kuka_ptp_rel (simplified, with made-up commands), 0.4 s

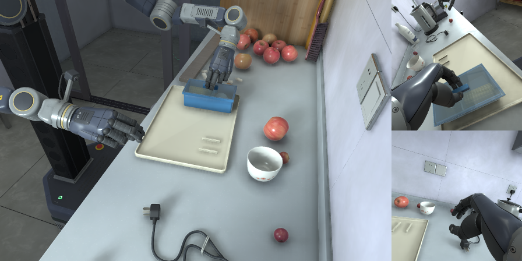R joints -69 -63 68 114 6 -8 76, 481 -340 172, 64 30 -70, 77 -28 58, 20, tips 15 30 124, 23 64 125, 6 64 125, -10 40 66, -22 39 59. L joints 9 62 -35 39 69 -93 -69, 574 74 88, -18 -1 -98, -4 100 -1, 9, tips 15 -35 124, 23 -59 125, 6 -59 125, -10 -42 56, -22 -42 51. Torso joints 563. Base. Camera 743 -772 624, -19 73 -66, 96 27 3

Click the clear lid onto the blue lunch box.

R: PTP_REL {A1 0.07, A2 0.06, A3 -0.06, A4 -0.02, A5 -0.04, A6 0.06, A7 -0.03}
L: PTP_REL {A1 0.01, A2 -0.05, A3 -0.01, A4 0.03, A5 -0.01, A6 0.03, A7 -0.01}
L: GRIP(0.0)
